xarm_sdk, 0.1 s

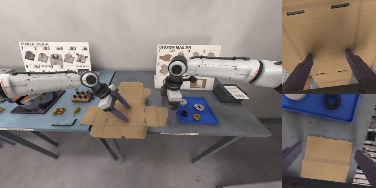R 446 -170 38, -5 0 -100, -99 9 5, 128. L 470 41 19, -5 -50 -86, 99 -10 0, 80. Base. Head -5 43. Camera 151 -7 455, 73 -7 -68, -9 -100 0
right.set_servo_cartesian([446.1, -170.3, 38.1, 177.3, -0.1, -95.4])
right.set_gripper_position(850)
left.set_servo_cartesian([469.7, 41.2, 19.0, 179.9, 30.2, 84.0])
left.set_gripper_position(528)
base.move(0.0, 0.0, 0.0)
head.move(-5.3, 43.1)

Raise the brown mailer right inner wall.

right.set_servo_cartesian([447.1, -170.4, 18.1, 177.1, -0.1, -95.5])
left.set_servo_cartesian([468.4, 40.9, 10.1, 180.3, 29.9, 84.2])
left.set_gripper_position(529)
